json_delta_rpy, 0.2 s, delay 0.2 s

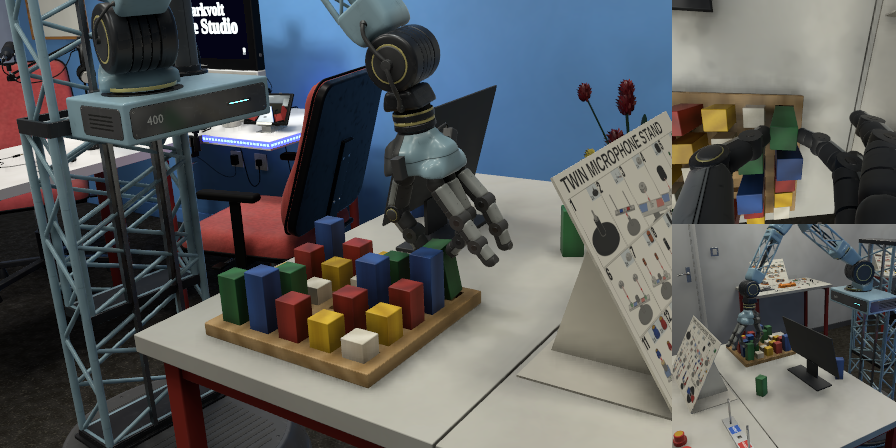R 752 19 908, 10 10 -99, 99 7 11, 29, tips 0 -28 175, 30 94 176, 0 25 177, -30 103 173. Camera 1394 -863 1302, -66 68 -31, 73 67 -7

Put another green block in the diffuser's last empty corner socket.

{"arm": {"position": {"x": 4.3, "y": 4.6, "z": -4.1}, "rotation": {"roll": -2.2, "pitch": 1.9, "yaw": 0.0}, "grip": 0.10}}
